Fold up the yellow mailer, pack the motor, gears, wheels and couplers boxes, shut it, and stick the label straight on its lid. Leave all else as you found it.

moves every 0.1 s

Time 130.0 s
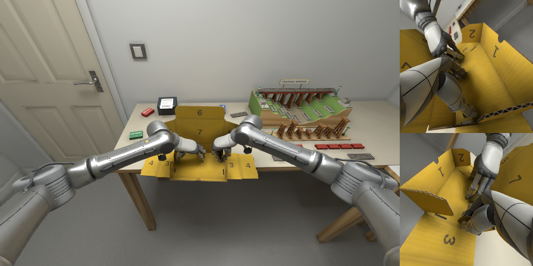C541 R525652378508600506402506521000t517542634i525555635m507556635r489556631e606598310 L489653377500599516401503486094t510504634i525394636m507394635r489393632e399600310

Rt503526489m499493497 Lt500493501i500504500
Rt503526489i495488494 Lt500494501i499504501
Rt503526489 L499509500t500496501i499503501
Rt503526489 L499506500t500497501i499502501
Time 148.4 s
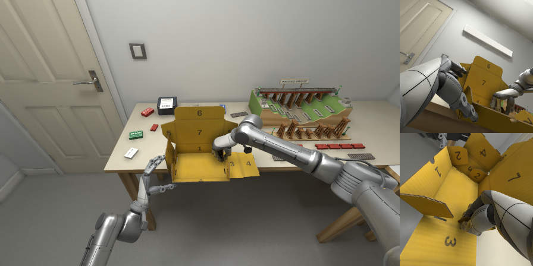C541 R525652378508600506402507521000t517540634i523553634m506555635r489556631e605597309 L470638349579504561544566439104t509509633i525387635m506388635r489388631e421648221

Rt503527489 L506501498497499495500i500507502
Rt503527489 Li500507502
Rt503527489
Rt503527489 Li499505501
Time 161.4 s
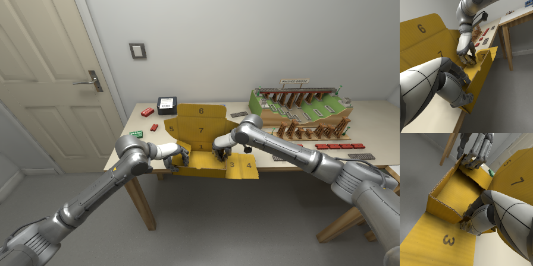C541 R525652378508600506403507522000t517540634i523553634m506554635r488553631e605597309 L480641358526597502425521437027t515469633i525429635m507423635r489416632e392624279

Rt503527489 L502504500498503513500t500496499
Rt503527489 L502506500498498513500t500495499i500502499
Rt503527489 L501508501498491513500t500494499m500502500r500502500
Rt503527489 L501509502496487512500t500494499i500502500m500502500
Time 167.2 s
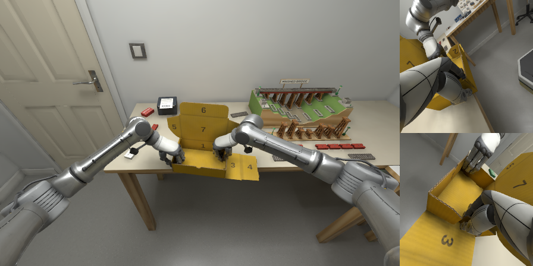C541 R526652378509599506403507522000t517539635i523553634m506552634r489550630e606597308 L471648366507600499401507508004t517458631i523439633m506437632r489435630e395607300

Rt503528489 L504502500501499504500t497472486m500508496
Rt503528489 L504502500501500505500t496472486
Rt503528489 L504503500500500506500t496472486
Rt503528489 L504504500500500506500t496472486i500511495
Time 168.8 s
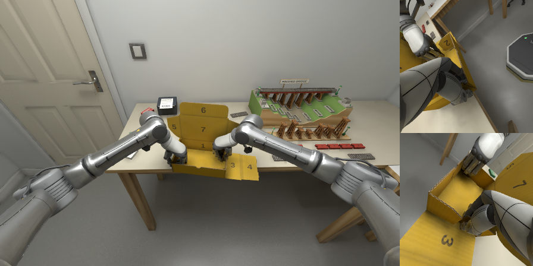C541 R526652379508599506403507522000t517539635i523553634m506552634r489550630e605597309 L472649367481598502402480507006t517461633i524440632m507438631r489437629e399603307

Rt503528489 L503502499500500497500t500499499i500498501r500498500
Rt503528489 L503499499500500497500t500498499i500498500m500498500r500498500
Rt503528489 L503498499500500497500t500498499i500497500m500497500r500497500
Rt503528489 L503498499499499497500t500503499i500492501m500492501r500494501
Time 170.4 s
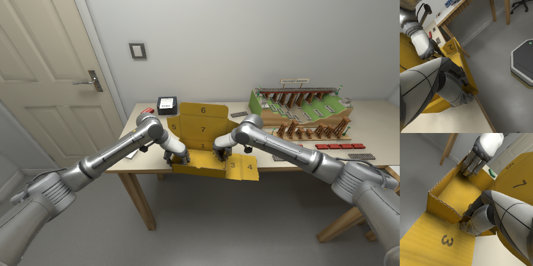C541 R526652378508599506403507522000t517539635i523553634m506552634r489550630e606597308 L474648366489599501401489507026t515469634i524428635m507426634r489426631e398605305

Rt503528489 L500499507499502493500t500488497m500502500
Rt503528489 L499499510499503489500t500486496i500504499m500502500r500502500
Rt503528489 L499498512499504488500t500485496i500505499m500503500
Rt503528489 L500499510499503491500t500485496r500502500
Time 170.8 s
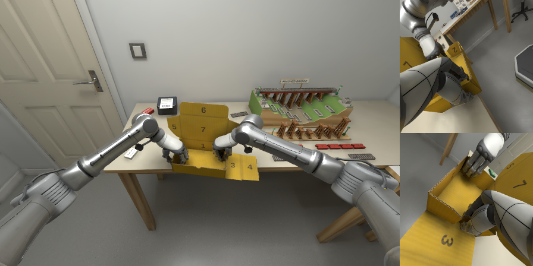C541 R526652378509599506403507522000t517539635i523553634m506552634r489550630e606597308 L473648369503600499401503512020t516466633i525431634m507429634r489428631e399605304

Rt503528489 L501499505500502496500t500485496i499506499m500503500
Rt503528489 L501499502t500483495i499506498m500503499r500502499
Rt503528489 Lt500482494i499506498m500503499r500502499
Rt503528489 L502499501t500481494i499507498m500503499
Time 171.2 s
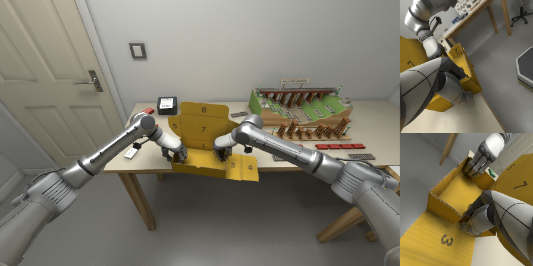C541 R526652378509599506403507522000t517539635i523553634m506552634r489550630e606597308 L473648371506600499401506513014t516464633i524434634m506432633r489431630e399605305

Rt503528489 L502500501t500481494
Rt503528489 Lt500480493m500502500r500501500
Rt503528489 L502499500t500479492i500506498m500502499
Rt503528489 Lt500478491i500506498m500503499
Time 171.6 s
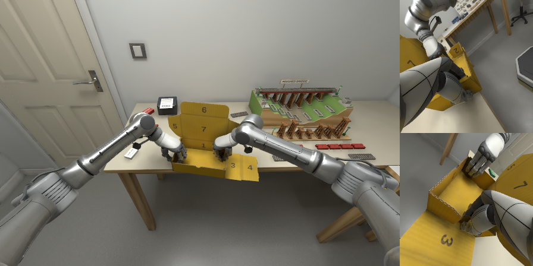C541 R526652378509599506403507522000t517539635i523553634m506552634r489550630e606597308 L472649371506600499401506513008t517460633i524437633m506435633r489432630e399605305

Rt503528489 L503500501t499478491i500507498r500501500
Rt503528489 Lt499478491m500502500
Rt503528489 L504499500t499478491i499507498m500502500r500502500
Rt503528489 Lt499476490i499508497m500503499
Rt503528489 Lt499475489i498509497m500504499r500502500
Rt503528489 Lt499474489r500502500
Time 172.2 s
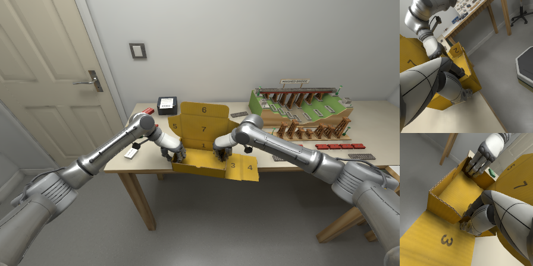C541 R526652378509599506403507522000t517539635i523553634m506552634r489550630e606597308 L472649371506600499401506513004t517459632i525439633m507437633r489434630e399605305

Rt503528489 Lt499473488i498510497m499504499
Rt503528489 Lt499472487i499510496m499504498r500502500
Rt503528489 Lt499471486i499511496m500505498r500502499
Rt503528489 Lt499470485i499511495r500503499
Rt503528489 Lt499469484m500506497
Rt503528489 Lt499468484i498512495
Rt503528489 Lt499468483
Rt503528489 Lt499467483m500506497
Rt503528489 L504500501500500501500t499466482i498513495m500507497
Rt503528489 L505501501501501503500t499466483
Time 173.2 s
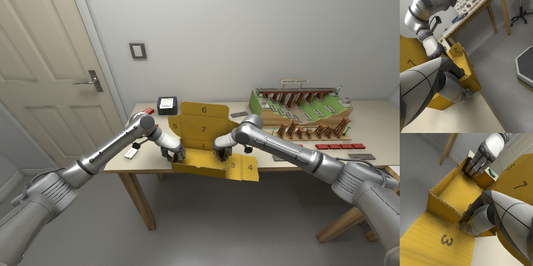C541 R526652378509599506403507522000t517539635i523553634m506552634r489550630e606597308 L472649371506600499401506513004t517458632i525439634m507438633r489436630e399605305

Rt503528489 L505502502501501505500t499467482r500503499
Rt503528489 L505502502501501506500t498466482
Rt503528489 L505503502501501506500t498466482
Rt503528489 L505504503501501506500t498466483i498512495
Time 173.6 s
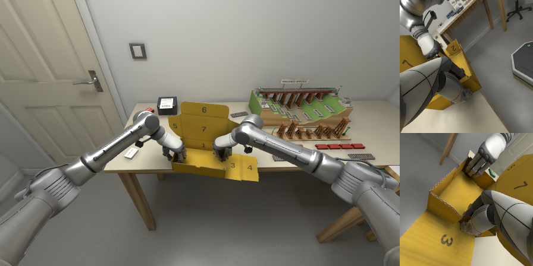C541 R526652379509599506403507522000t517539635i523553634m506552634r489550630e606597309 L472649372497600500401497515003t517458632i525439634m507438632r489437630e400603307

Rt503528489 L505505502501500507500t498466482m499507497
Rt503528489 L505505501501500507500t498466482
Rt503528489 L505506501501500507500t504465482i497515493m499505499
Rt503528489 L504506501501500506500t504465482
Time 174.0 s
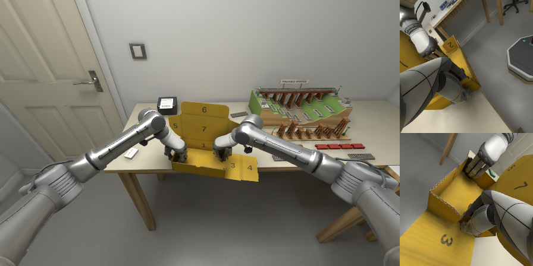C541 R526652379509599506403507522000t517539635i523553634m506552634r489549630e606597309 L472649372487599502402487515003t517459633i524440633m506439632r489438629e402601310

Rt503528489 L504507501501500506500t504465481
Rt503528489 L504507501501500507500t504465481m500504498
Rt503528489 L504507501501500505500t504464481
Rt503528489 Lt504464481m500504498
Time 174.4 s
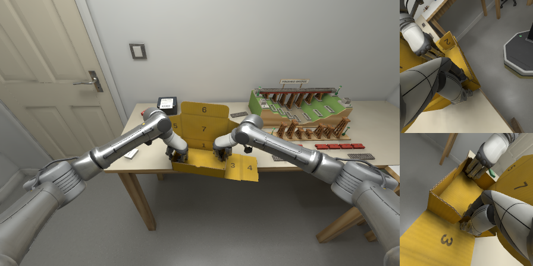C541 R526652379509599506403507522000t517539635i523553634m506552634r489549630e605597309 L472649372479598503404478515004t517460633i523441632m506439632r489438629e404600312

Rt503528489 L502507502500500501500t504464481
Rt503528489 Lt504464481
Rt503528489 Lt504464481
Rt503528489 Lt504464481
Rt503528489 Lt504464481
Rt503528489 L502506501t502481492i499507497m500502499
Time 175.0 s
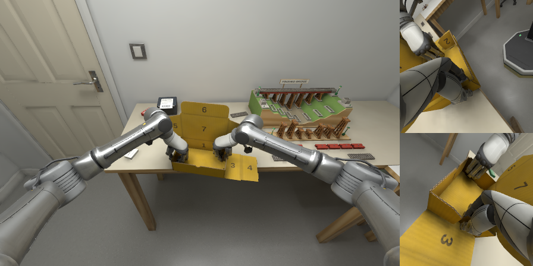C541 R526652379509599506403507522000t517539635i523553634m506552634r489549630e605597309 L472649373478597503404478515004t517460633i523441632m506439632r489438629e404600312

Rt503528489 L503505501500501498500t500501500i500501500m500501500r500501500
Rt503528489 L504505501500501497500i500499500m500499500r500499500
Rt503528489 L503503501500500497500r500498500
Rt503528489 L503499500499500497500t500498499i500498500m500498500r500497500
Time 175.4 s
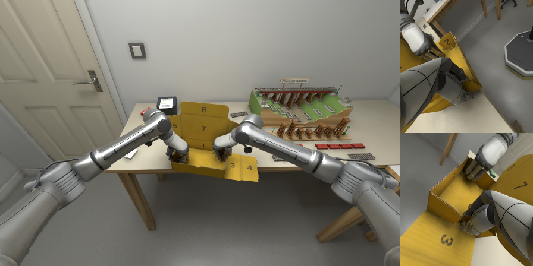C541 R526652378508599505403507522000t517539635i523553634m506552634r489549630e605597308 L473650372482598503403481516011t516466634i523440633m506439632r489438629e404601311

Rt503528489 L502497499499501497500i500498500m500498500
Rt503528489 L502497500500501497500t500499499i500494501m500495501r500495500
Rt503528489 L502497500t499504499i501487502m500490502r500491501
Rt503528489 L502496499500500498500t499505499i501485502m500490502r500491502
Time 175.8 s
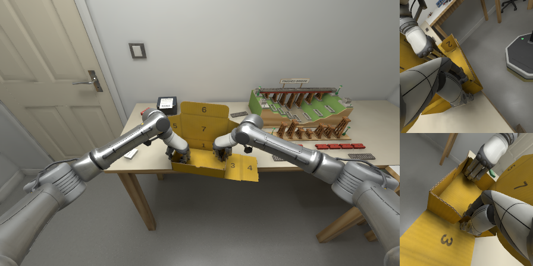C541 R526652378508599506403507522000t517539635i523553634m506552634r489549630e606597308 L474649372485599503403485517024t515471634i524430634m506431633r489431630e404601310

Rt503528489 L502497499500500497500m500491502
Rt503528489 L500498500t500502500i501497501m500494502r500497501
Rt503528489 L499499500499500499500i501500501m500498502
Rt503528489 Lm500499501
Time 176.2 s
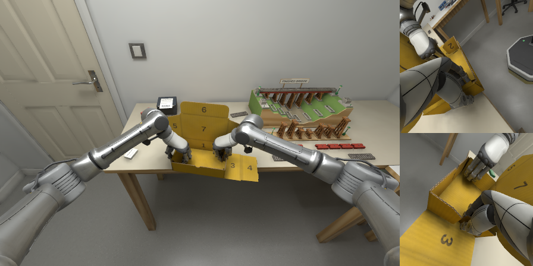C541 R526652378508599506403507522000t517539635i523553634m506552634r489549630e605597308 L475649372488599502402488517034t515474634i525423636m506424636r489426631e404601310

Rt503528489 Lt501490499i500504499m500503499
Rt503528489 Lt501492499i499503499m500502499r500502500
Rt503528489 Lt501492499i499503499m500503499
Rt503528489 Lt500492498i500503499m500503499r500503500
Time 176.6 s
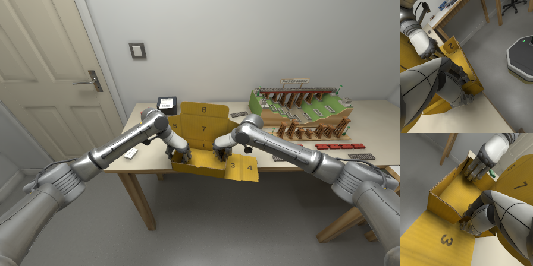C541 R526652378508599506403507522000t517539635i523553634m506552634r489549630e606597308 L474649372488599502402488517029t515471634i524426635m506426635r489427631e404601310

Rt503528489 L501500499t500491498
Rt503528489 Lt500490498i500503500
Rt503528489 Lt500489498i499503500m500502500
Rt503528489 Lt500487497
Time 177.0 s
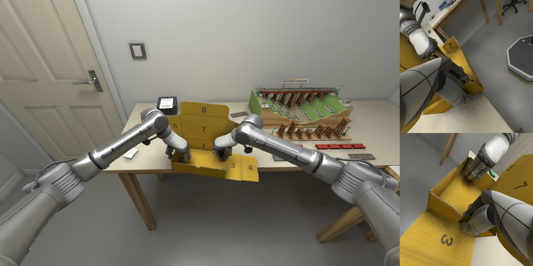C541 R526652378509599506403507522000t517539635i523553634m506552634r489549630e606597308 L474649372488599502402487517025t515470634i524429635m506428634r489429631e404601310

Rt503528489 L500500500500500498500t501485497i500504499m500503500r500502500
Rt503528489 L499500500500500496500t501484496i500505499m500504499
Rt503528489 L499500500500500496500t501483496i500506499m500504499r500502500
Rt503528489 L499500500499500496500t501483495i499506499m500504499r500502500
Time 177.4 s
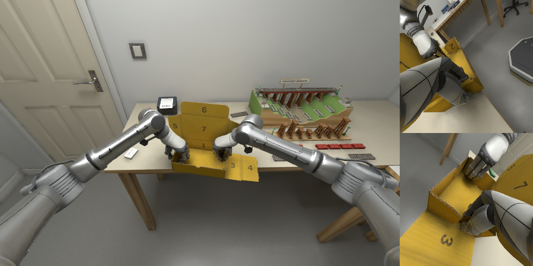C541 R526652378509599506403507522000t517539635i523553634m506552634r489549630e606597308 L474649372492600502402492517018t516466633i524432634m506431634r489431631e403602309

Rt503528489 L500500500499500495500t500483494i499506498m500504499r500502500
Rt503528489 L500500500499500495500t500482494i499506498m500504499r500502500
Rt503528489 L500499499500500496500t500482494i500506498r500502500
Rt503528489 L500499499500500496500t500482494
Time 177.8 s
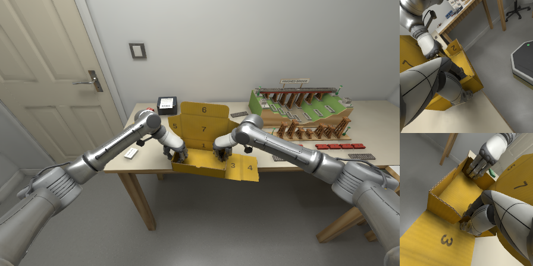C541 R526652378509599506403507522000t517539635i523553634m506552634r489549630e606597308 L473649372498600501401498516011t517462632i524436633m506434633r489433631e401603308

Rt503528489 L500499500499500495500t500481494i500505499m500503500r500502500
Rt503528489 L500499500499500495500t499481493i499506498m500503499
Rt503528489 L502499500t499481493i499507498m500504499r500502500
Rt503528489 Lt499480492i499508498m500504499r500502500
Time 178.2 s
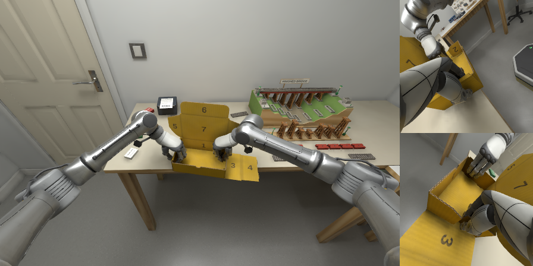C541 R526652378509599506403507522000t517539635i523553634m506552634r489549630e606597308 L472649372503600499401503516005t517458632i524437633m506436633r489435631e400603307

Rt503528489 Lt499479492m500504499
Rt503528489 Lt499477490i499509497m500505498r500502500
Rt503528489 Lt499475489i499510496m500506498r500502500
Rt503528489 Lt499474489i499511496
Rt503528489 Lt499473488m499507498r500505498
Rt503528489 Lt499472487r500505498
Rt503528489 L503500500500500502500t499471486i498512495m499507497r500505498
Rt503528489 L504501500501500505500t499470486
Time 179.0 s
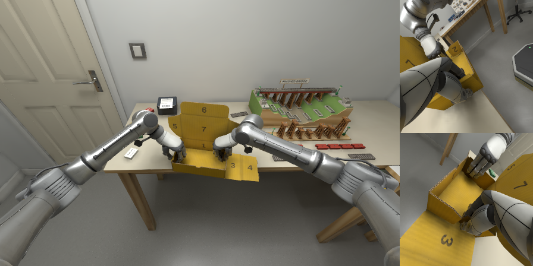C541 R526652378509599506403507522000t517539635i523553634m506552634r489549630e606597308 L472649373501600500401501516004t517458633i524439634m506438634r489438631e401603307

Rt503528489 L504502500502500506500t499469485i498513495m500508496
Rt503528489 L504503499501500506500t499468484
Rt503528489 L504503500501500506500t499467483i499513494
Rt503528489 L504504500501500506500t499466482i499513494
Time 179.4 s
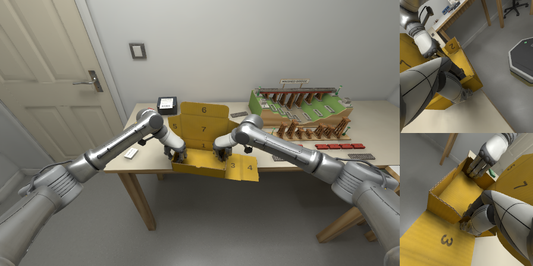C541 R526652378509599506403507522000t517539635i523553634m506552634r489549630e606597309 L472649373492600502402491516004t517459633i524440633m506439633r489439631e402602309

Rt503528489 L503505500501500507500t499465481i499514494m500508496
Rt503528489 L503505500501500506500t499465481i498513494
Rt503528489 Lt499465481
Rt503528489 L502505500500500501500t499464481i498512495
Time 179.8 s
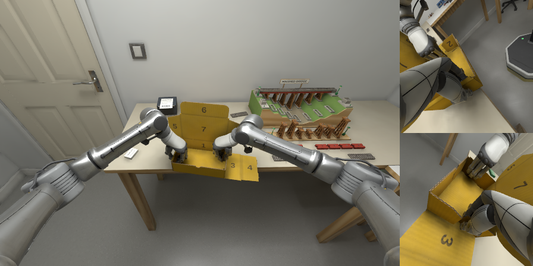C541 R526652379509599506403507522000t517539635i523553634m506552634r489549630e606597309 L472649373485599503403485516003t517459633i523440633m506439633r489439630e403601311

Rt503528489 Lt499464481
Rt503528489 Lt498464481
Rt503528489 Lt498464481
Rt503528489 Lt498464481
Rt504533485i498486493m500495497 Lt498464481
R500506497t506541478i497481490m499493495r500498499 Lt497464481
R501503497t506542477i497480489m499492495 Lt497464481
R502501497498500500500t506542478i496479489 Lt497464481
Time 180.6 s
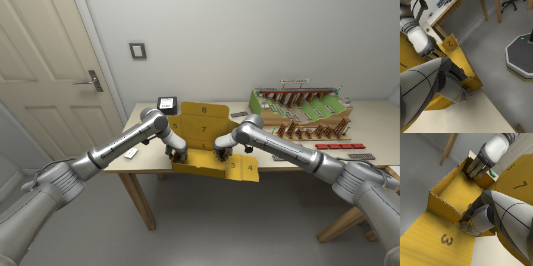C541 R526652378509600505403507522000t517541634i524554635m505552634r489550630e606597308 L472649373485599503403485517003t517459633i524440633m506439633r489439630e403600310

R502498497t504532485i497483492m500494496 Lt497464481
R502497498t501511497i499494498m500498499r500499500 Lt496464481
R502498499499500501500t500499500i499500500m501500500r500500499 Lt496464481i499511496
R502498499t500499500r500500499 L501505499t496464481
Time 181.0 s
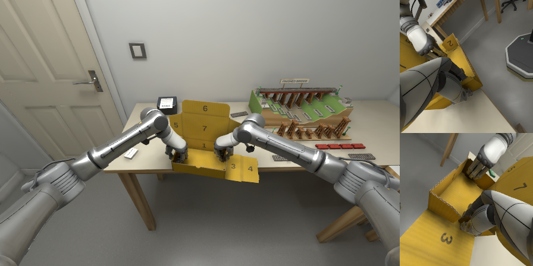C541 R527651377508600503403507522000t516538635i524555635m505553634r489551630e607596308 L473649373485599503403485517004t517459633i524440633m506439633r489439631e403600310

R502498499t500499499i500501499m500501499r500500499 Lt496464481
R502498499r500501500 Lt496464481
R503499499t500499500i500504500m500503500r500503500 Lt495464481
R503499499t499495500i500509501m500510501r500509500 Lt495464481
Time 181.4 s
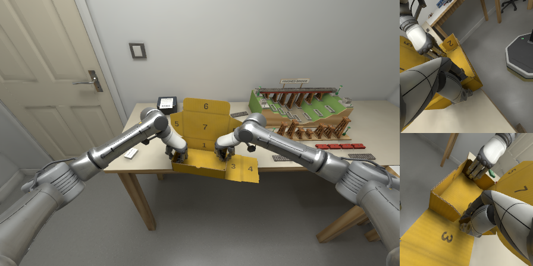C541 R528650377508600503403507522003t516537634i524556634m505555633r489553630e608596307 L473649373485599503403485517004t517459633i524440633m506439633r489439631e403600310

R502498498t499491500i501512501m501513502r500516501 Lt495464481
R502497496t498490499i501513500m501515501r500517501 Lt495464481
R502497493t500501500i501502500m501503501r500506501 Lt495464481
R501494486t500502500i500502500m501502500r500503500 Lt494464481
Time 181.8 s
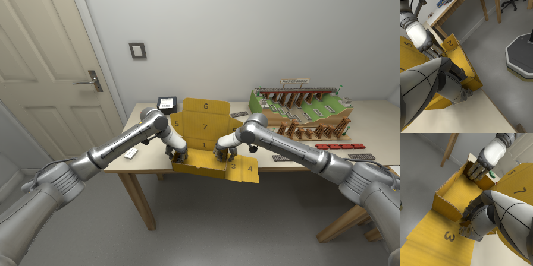C541 R529649374508600503403507522023t515530634i525568635m506568635r489568631e609596306 L473649373485599503403485517004t517459633i524440633m506439633r489439631e403600310

R500492479t500501500i500502500m500502500r500503500 Lt494464481i499510496
R499493475i500504500m500504500 Lt494464481
R498495476 Lt494464481
R499497485 Lt494464480
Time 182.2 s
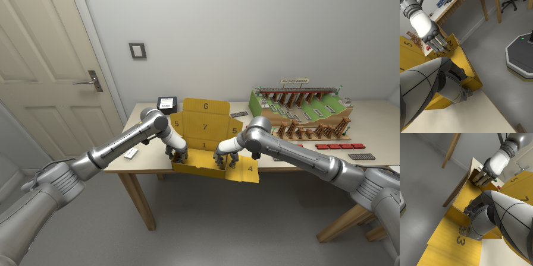C541 R528646365508600504403507522026t515529634i525571635m506571635r489572631e614596302 L473649373485599503403485517004t517459633i525440633m506439633r489439631e403600310

Lt494464480
Lt494464481
Lt494464481
Lt494464481
Lt494464481
R499500500 Lt494464481i498509497
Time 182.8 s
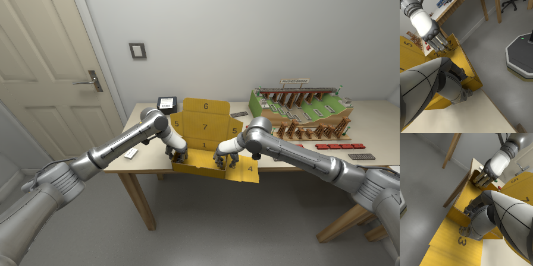C541 R528646364508600503403507522026t515529634i525571635m506571635r489572631e615596302 L473649373485599503403485517004t517459633i525440633m506439633r489439631e403600310

Lt494464481
R499500500 Lt494464481
Lt494464481i499510496
Lt494464481
Lt494464481
